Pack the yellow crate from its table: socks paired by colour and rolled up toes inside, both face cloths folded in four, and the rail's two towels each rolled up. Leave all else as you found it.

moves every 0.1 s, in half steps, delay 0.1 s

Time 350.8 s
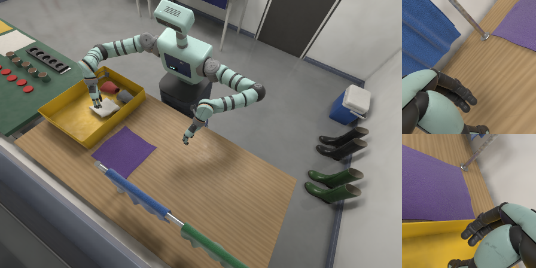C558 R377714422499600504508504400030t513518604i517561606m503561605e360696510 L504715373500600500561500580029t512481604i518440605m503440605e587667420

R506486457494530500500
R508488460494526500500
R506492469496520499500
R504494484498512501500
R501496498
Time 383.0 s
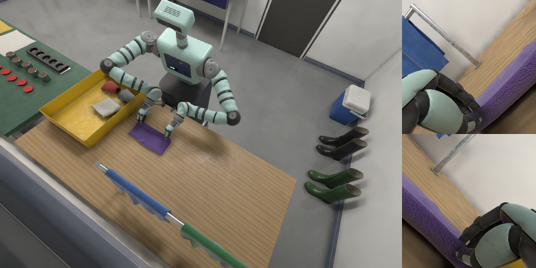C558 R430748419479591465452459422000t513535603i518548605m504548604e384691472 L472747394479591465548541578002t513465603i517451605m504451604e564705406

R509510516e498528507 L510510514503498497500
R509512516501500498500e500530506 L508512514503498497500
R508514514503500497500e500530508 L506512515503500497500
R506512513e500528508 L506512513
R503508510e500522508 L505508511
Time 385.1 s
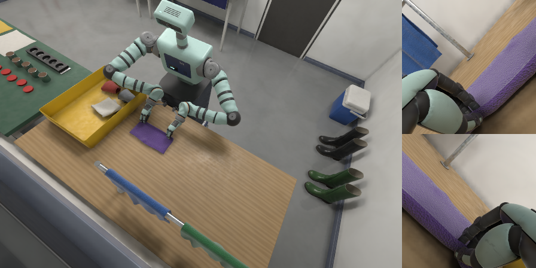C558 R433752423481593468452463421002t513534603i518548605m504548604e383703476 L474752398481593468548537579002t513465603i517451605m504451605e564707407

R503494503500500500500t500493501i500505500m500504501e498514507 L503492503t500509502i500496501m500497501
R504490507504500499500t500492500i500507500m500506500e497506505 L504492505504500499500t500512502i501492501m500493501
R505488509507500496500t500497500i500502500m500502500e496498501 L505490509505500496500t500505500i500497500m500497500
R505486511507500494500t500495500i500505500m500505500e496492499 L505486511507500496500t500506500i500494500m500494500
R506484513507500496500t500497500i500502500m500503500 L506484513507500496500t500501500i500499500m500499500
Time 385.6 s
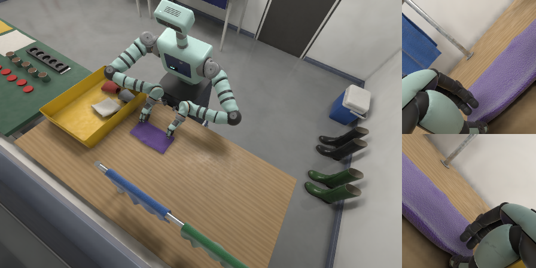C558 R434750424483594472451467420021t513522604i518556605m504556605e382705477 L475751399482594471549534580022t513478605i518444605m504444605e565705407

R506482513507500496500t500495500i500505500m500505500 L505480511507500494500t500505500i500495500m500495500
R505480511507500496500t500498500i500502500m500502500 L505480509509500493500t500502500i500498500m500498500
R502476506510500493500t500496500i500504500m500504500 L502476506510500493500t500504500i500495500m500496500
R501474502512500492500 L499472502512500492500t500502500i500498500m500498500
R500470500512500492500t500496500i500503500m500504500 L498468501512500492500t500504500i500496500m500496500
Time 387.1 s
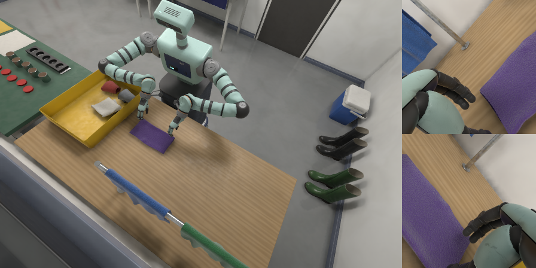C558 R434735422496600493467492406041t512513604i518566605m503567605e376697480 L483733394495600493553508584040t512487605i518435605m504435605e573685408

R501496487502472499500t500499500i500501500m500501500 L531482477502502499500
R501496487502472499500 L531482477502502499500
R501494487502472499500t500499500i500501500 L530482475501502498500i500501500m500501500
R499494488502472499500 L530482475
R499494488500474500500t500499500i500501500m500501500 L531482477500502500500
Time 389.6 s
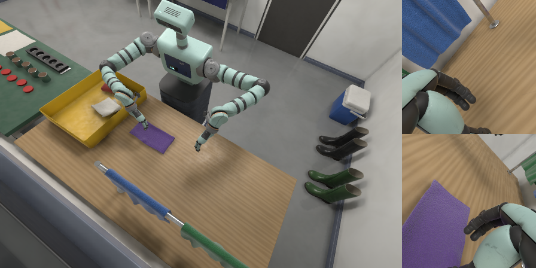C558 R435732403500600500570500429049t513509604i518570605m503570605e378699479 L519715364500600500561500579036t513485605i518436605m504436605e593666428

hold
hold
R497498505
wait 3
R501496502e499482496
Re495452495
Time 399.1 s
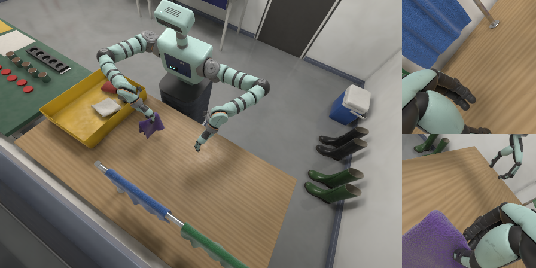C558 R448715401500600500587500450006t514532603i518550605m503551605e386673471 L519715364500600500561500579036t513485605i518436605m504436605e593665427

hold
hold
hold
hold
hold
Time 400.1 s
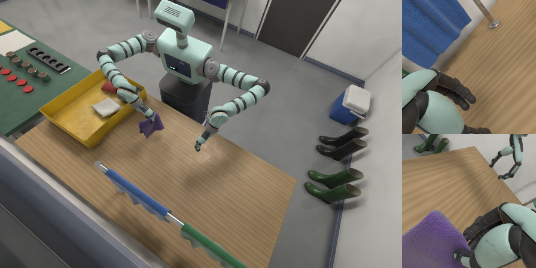C558 R448715401500600500587500450006t514532603i518550605m503551605e386673471 L519715364500600500561500579036t513485605i518436605m504436605e593665427

hold
hold
hold
hold
hold
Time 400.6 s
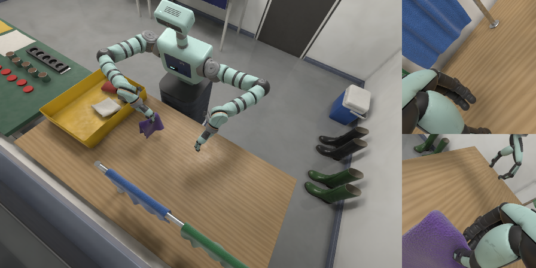C558 R448715401500600500587500450006t514532603i518550605m503551605e386673471 L519715364500600500561500579036t513485605i518436605m504436605e593665427

hold
hold
hold
hold
hold
R493486512
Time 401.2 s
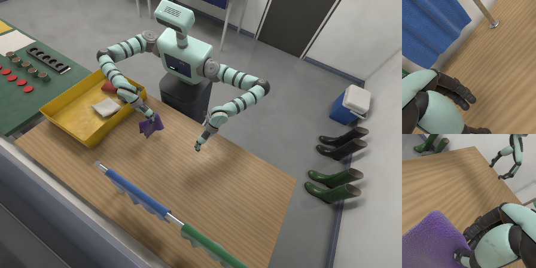C558 R448715401500600500587500450006t514532603i518550605m503551605e386673471 L519715364500600500561500579036t513485605i518436605m504436605e593665427

R488472522
R484462532501500502500
R479456537
R475452538502502501500
R474450541502502501500
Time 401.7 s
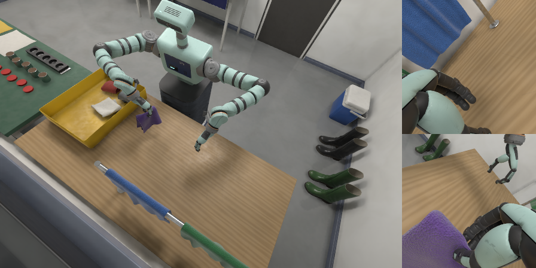C558 R443705408499600500586501449006t514531603i518550605m503551605e380667477 L519715364500600500561500579036t513485605i518436605m504436605e593665428

R472452541503502503500
R470456540
R469462538e481476535
R465468537502502501500
R462472534503502503500
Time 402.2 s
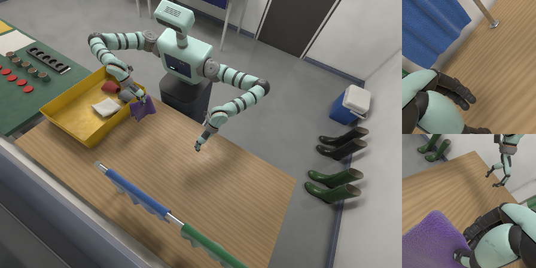C558 R435695418497600502585503448006t514531604i518550605m503551605e374660487 L519715364500600500561500579036t513485605i518436605m504436605e593666427

R459480532
R454488530503500503500
R450494529504500505500
R446498530504500507500
R440498531506500507500
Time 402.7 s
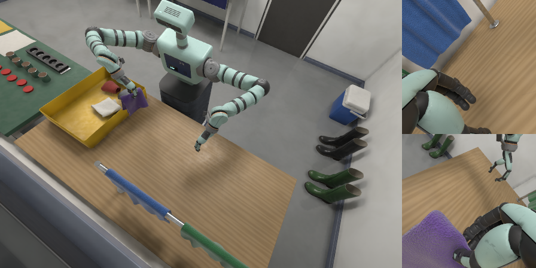C558 R423693425494600504585507448006t514531604i518550605m503551605e369659495 L519715364500600500561500579036t513485605i518436605m504436605e593666428

R436496532506500507500
R433496534504500507500
R429498535504500507500i500490497
R425498536504500507500
R423496536504500507500e491494540
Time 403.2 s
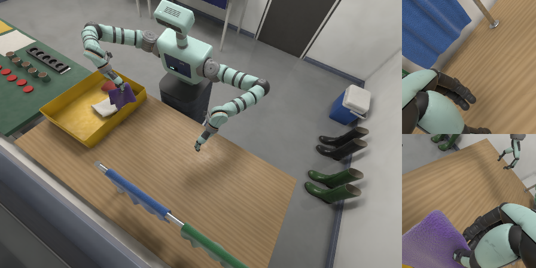C558 R402693435487599508584515448006t514531604i518549605m503550604e364660509 L519715364500600500561500579036t513485605i518436605m504436605e593666428

R423496536506500507500t500514495m501495499
R423498538507500509500
R421498537505500509500
R420498535504500507500t500515494i499490496m500495498
R422498534504500507500
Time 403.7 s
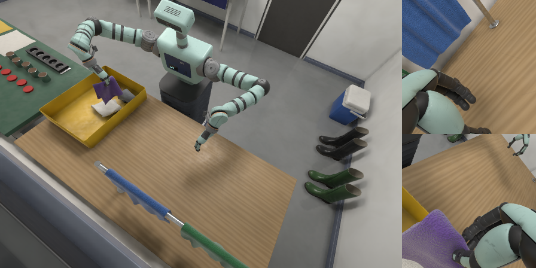C558 R380693444481597512583522449006t514530604i518549605m504550605e361659519 L519715364500600500561500579036t513485605i518436605m504436605e593665427

R425498536505500509500
R427496535507500509500
R430496532506500507500
R433498529504500507500t500516494
R437498528505500509500
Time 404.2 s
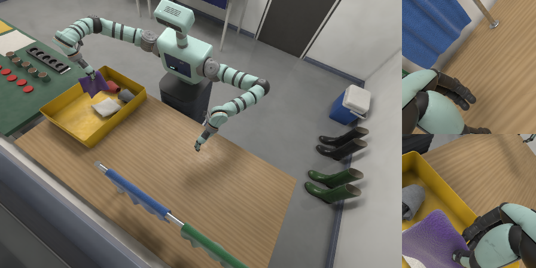C558 R362693452476596515582529450006t514530604i518548605m504549605e361660524 L519715365500600500561500579036t513485605i518436605m504436605e593665427

R441498527505500509500
R447496525504500507500
R453496524504502507500
R460498520505500509500
R468498517505500509500
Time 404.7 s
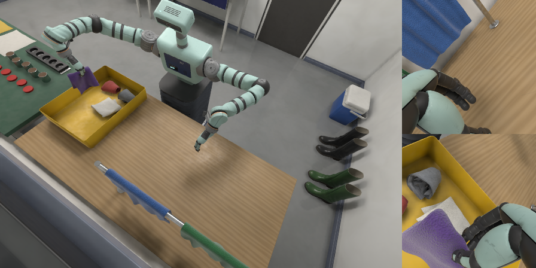C558 R345693459469593519579537451006t514530604i518548605m504549605e360660526 L519715365500600500561500579036t513485605i518436605m504436605e593665427

R477498515505500509500
R482500511507500509500
R486506510507500510500
R486516510507500510500
R488526510507500510500
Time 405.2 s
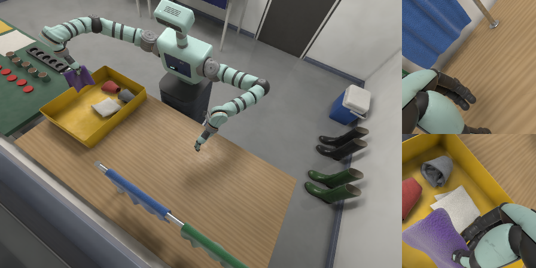C558 R339695462461589525576546454006t514530604i518548605m504549604e360661526 L519715364500600500561500579036t513485605i518436605m504436605e593665427

R490532507506500513500
R490540507506500513500e498508501
R492546508507500510500
R494548508507500510500
R494550508505500511500
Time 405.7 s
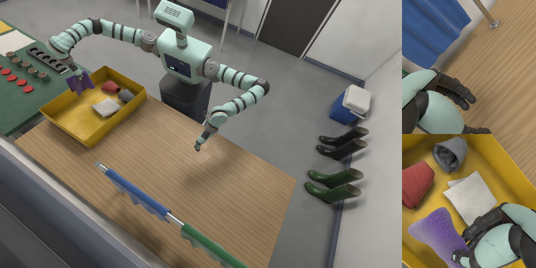C558 R336707463452582530570557457006t514530604i518548605m504549604e359664527 L519715364500600500561500579036t513485605i518436605m504436605e593666427

R498548507505500511500
R499544504505500509500
R501534504504500507500
R503524503504500505500
R501512502
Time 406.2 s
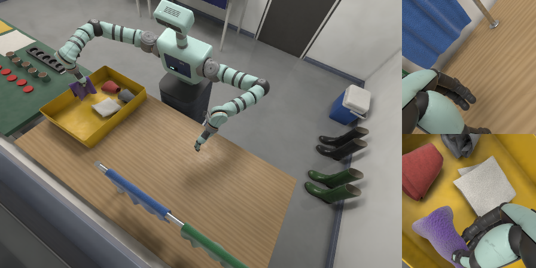C558 R335718464446577534565564460006t514530604i518548604m504548604e359667527 L519715364500600500561500579036t513485605i518436605m504436605e593666427

hold
hold
hold
hold
R502496501
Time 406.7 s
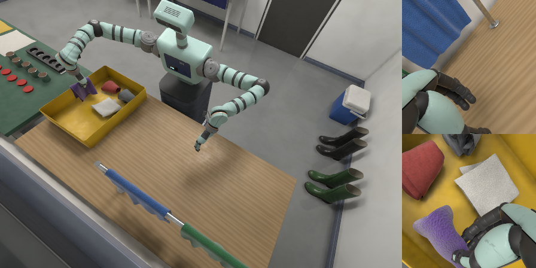C558 R335719464446577534565564460006t514530604i518548604m504548604e359668527 L519715365500600500561500579036t513485605i518436605m504436605e593666427

R504496501
hold
hold
hold
hold
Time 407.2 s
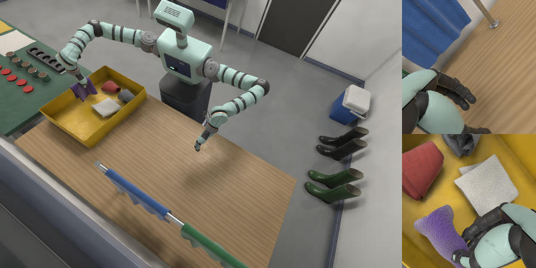C558 R335719464446577534565564460006t514530604i518548604m504548604e359668527 L519715365500600500561500579036t513485605i518436605m504436605e593666427

hold
hold
hold
hold
hold
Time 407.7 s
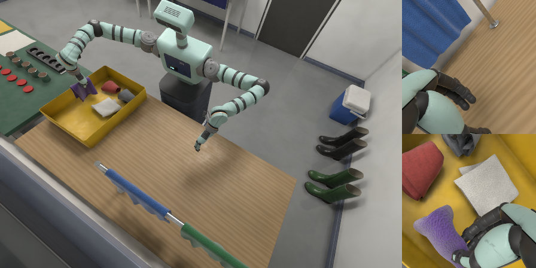C558 R335719464446577534565564460006t514530604i518548604m504548604e359668527 L519715365500600500561500579036t513485605i518436605m504436605e593666427

hold
hold
hold
R492500508
R482502516501500502500
R474504520
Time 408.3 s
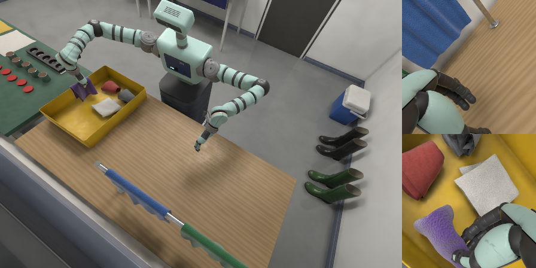C558 R334719465445577534565564460006t514530604i518548604m504548604e359668528 L519715364500600500561500579036t513485605i518436605m504436605e593666427

R471506521501500502500
R472508520501500504500
R478508517
R483510513503500503500
R488510510
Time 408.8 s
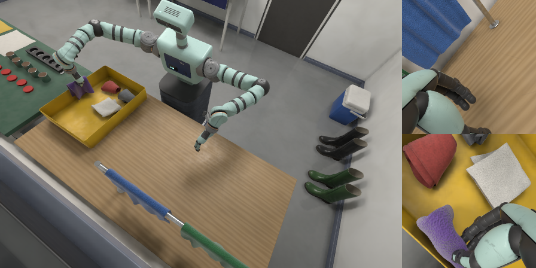C558 R327722469444575535564566460006t514530604i518548604m504548604e358669530 L519715365500600500561500579036t513485605i518436605m504436605e593666427

R497512505
R502512501501500504500
R508514498
R512516497501500504500
R513514494
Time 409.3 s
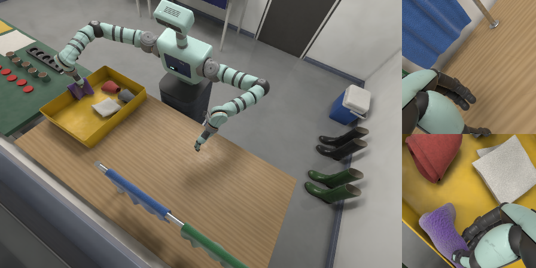C558 R326726470442573536562568461006t514530604i518548604m504548604e358670530 L519715365500600500561500579036t513485605i518436605m504436605e593666427

R516514491502500501500
R520512490503500503500
R524508489
R529508486501500502500
R531508483501498504500
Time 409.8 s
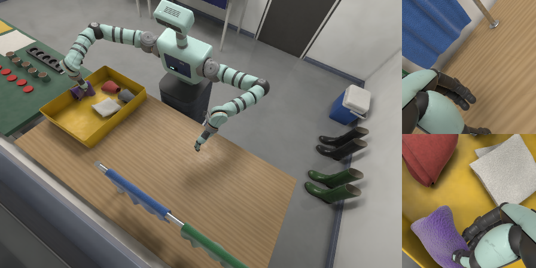C558 R331730467440571537560570462006t514530604i518548604m504548604e358672527 L519715364500600500561500579036t513485605i518436605m504436605e593666427

R531508483
R529508484502500501500
R525510485
R523510487501500504500
R522512490501500504500
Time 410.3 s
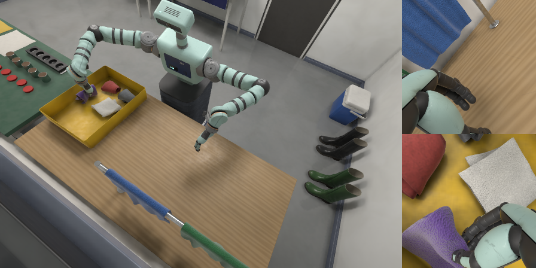C558 R339734462438569538559572464006t514530604i518548604m504548604e358674522 L519715364500600500561500579036t513485605i518436605m504436605e593666427

R522512490e502502477
R520512490502500501500
R520512488501500504500
R518514491501500504500
R518514491
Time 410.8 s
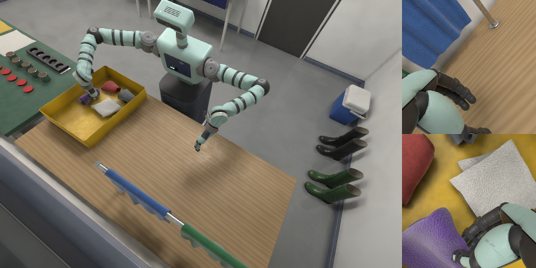C558 R344737459437567539557575465006t514530604i518548604m504548604e358674519 L519715365500600500561500579036t513485605i518436605m504436605e593666427

R517512493502500501500
R515510494503500503500
R511508495
R508506498
hold
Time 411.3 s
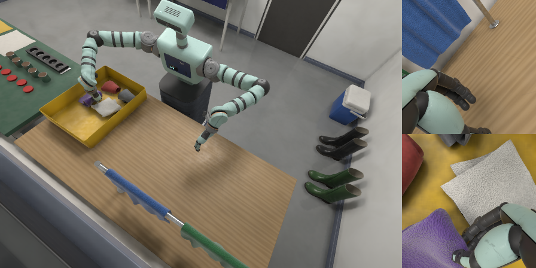C558 R348741457435564540555576467006t514530604i518548604m504548604e359676515 L519715364500600500561500579036t513485605i518436605m504436605e593665427

R502498501
hold
hold
R502500499
R506504498498500499500
R508510498497500497500
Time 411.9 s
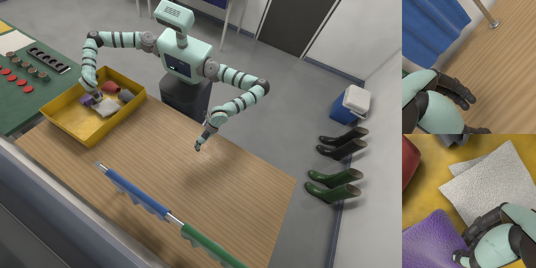C558 R349742456435565540555576466006t514530604i518548604m504548604e359677514 L519715364500600500561500579036t513485605i518436605m504436605e593665427

R510512497497502497500
R509514495496502495500
R509512495496500495500
R508510498497500497500
R506506498498500499500
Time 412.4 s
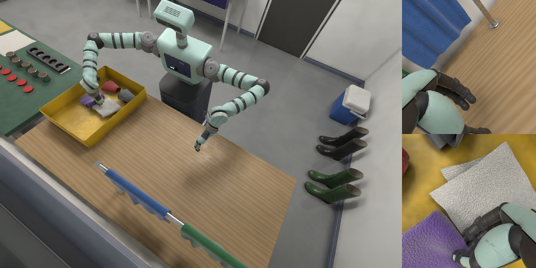C558 R351747454438569539558573463006t514530604i518548604m504548604e359679513 L519715364500600500561500579036t513485605i518436605m504436605e593665427

hold
R502498501
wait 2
R501496502499500498500
R501496502499500496500
R501496502497500497500t500512496i499494498m500498499
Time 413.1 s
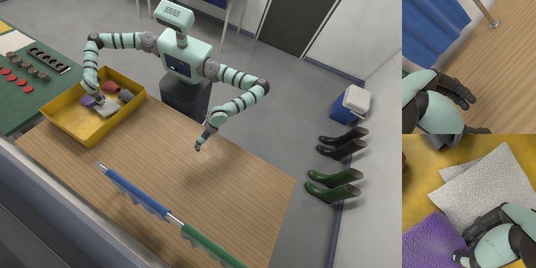C558 R352747454439569538559572463006t514530604i518548604m504548604e359679513 L519715364500600500561500579036t513485605i518436605m504436605e593665427

R501496502497500497500t499503499i499500500m500502500
R501496504496500495500t499497500i500504501m500504501
R501494504496500495500t499497500i500504501
R501494502496500495500t499494500i500507500m500506501
R502494499496498495500t499496500i500504500m500504501
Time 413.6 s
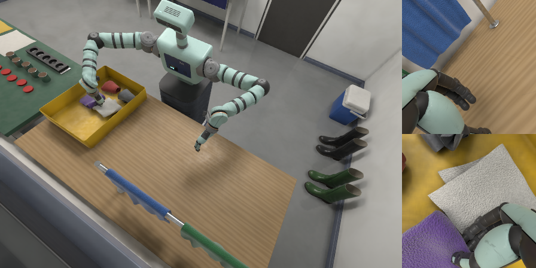C558 R352747454442573536562568461012t513527605i518551606m504552605e358679515 L519715364500600500561500579036t513485605i518436605m504436605e593665427

R502494501496498495500t499494500i500506500m500508500
R502494501496500495500t500498500i500501500m500502500
R504492501496500493500t500496500i500504500m500504500
R506490498496500493500t500498500i500502500m500501500
R506488498496500495500t500496500i500504500m500503500
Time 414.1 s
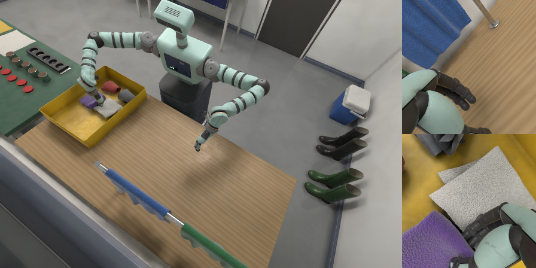C558 R353746454447578533566563459025t513521605i518558606m504559606e358679517 L519715364500600500561500579036t513485605i518436605m504436605e593666427

R510484497496500495500t500498500i500501500m500501500
R511480495496500493500t500496500i500503500m500503500
R509480495496500493500t500498500i500501500
R508480498496500493500t500497500i500503500m500503500
R506478498496500493500
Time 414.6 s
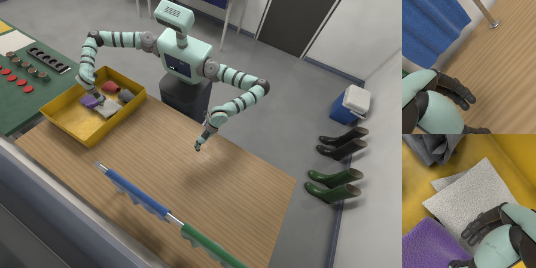C558 R355742452451582530570557457032t512517604i518562606m504562606e358677518 L519715364500600500561500579036t513485605i518436605m504436605e593666427

R504474499494500493500m500502500
R502472501494500493500t500498500i500501500
R502472501495500491500i500501500
R502470501495500491500
R501464502495502491500
